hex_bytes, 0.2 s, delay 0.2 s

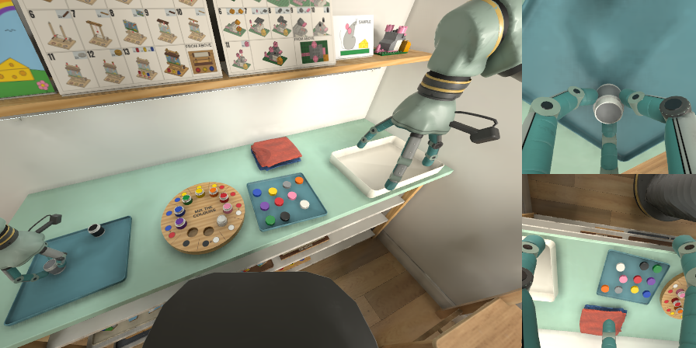R 302 266 320, 0 100 0, -100 0 -1, 142, tips 0 -82 147, 71 41 147, -71 41 147. L -616 565 200, 0 100 0, 99 0 15, 28, tips 0 21 146, 19 -11 146, -20 -11 146. Base. Camera 1380, 0 69 72, 100 0 0

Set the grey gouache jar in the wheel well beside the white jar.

80080080080080080000080080080080080080080080080082598F6CF7FE7FF810E7580080880D800800800800800800800800800
